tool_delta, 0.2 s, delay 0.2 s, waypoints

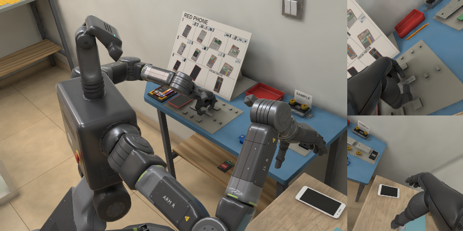R 239 746 755, 0 100 0, 89 0 46, 96, tips 15 -12 123, 21 106 124, 4 106 125, -13 107 122, -28 104 102. L 22 981 1292, 0 100 1, -75 1 -67, 8, tips 17 -30 106, 18 -63 108, 6 -43 75, -10 -40 66, -22 -39 60. Base. Camera 993, -7 60 79, 99 12 0

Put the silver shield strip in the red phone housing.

R500500500500500500500 L500499509500500500501t500501500i500500500m500500500r500500500l501500500 B500500499
